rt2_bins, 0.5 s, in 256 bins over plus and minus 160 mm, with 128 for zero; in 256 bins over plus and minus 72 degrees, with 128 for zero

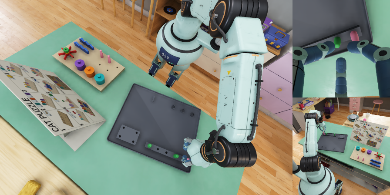R 533 359 117, 0 -1 -100, 59 81 -1, 24, tips 0 -20 147, 17 10 146, -17 10 146. Base. Camera 697 154 688, -41 -13 -90, -57 81 14

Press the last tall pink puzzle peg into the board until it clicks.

0 135 149 118 128 128 127 212 128 128 128 128 128 128 128 128 128 128 128 128
